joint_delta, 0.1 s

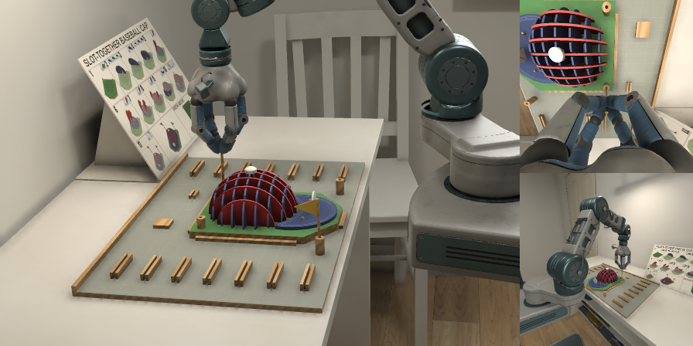R joints 53 -75 28 86 1 66 54, 562 24 884, 0 -1 -100, 84 -55 1, 0, tips 0 -8 157, 9 0 157, 0 11 157, -11 0 157. Torso joints 504. Base. Camera -162 1407 1426, 39 -84 -36, -91 -41 -5

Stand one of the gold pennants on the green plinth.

R497491503507522490482499t501505497i493499496m502484491r515499491
